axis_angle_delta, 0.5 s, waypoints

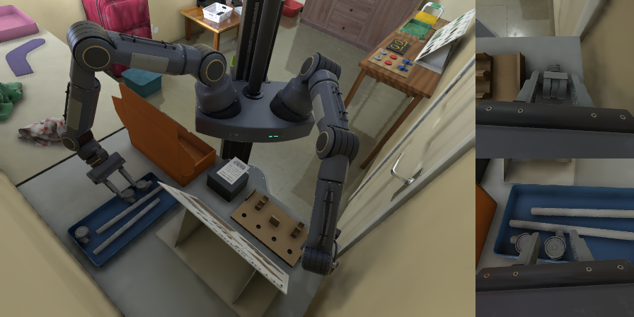R 334 -462 67, 41 61 -68, 83 -56 0, 47. L 561 199 19, -37 48 -80, 78 62 1, 47. Base. Camera 857 -229 868, -63 16 -76, 9 99 13

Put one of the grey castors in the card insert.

right position: 0.0 0.0 0.0
left position: -0.1 0.0 0.8; rotation: 0.76 0.63 -0.15 0.1; gripper: 0.7
base: 0.0 0.0 0.0
